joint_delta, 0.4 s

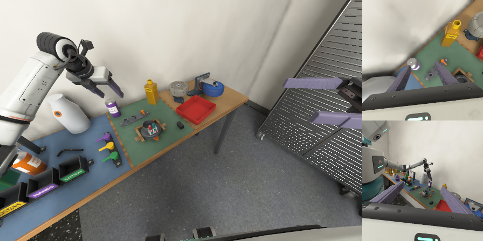R joints -2 49 44 107 -44 92 -47, 353 -320 317, 30 95 -7, 95 -30 0, 128. L joints 68 31 -41 77 -132 93 21, 671 260 160, 48 -4 -88, -10 -100 0, 80. Torso joints 310. Camera 150 -9 481, 70 -8 -71, -12 -99 0

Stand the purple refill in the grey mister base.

L517488492403443437538500
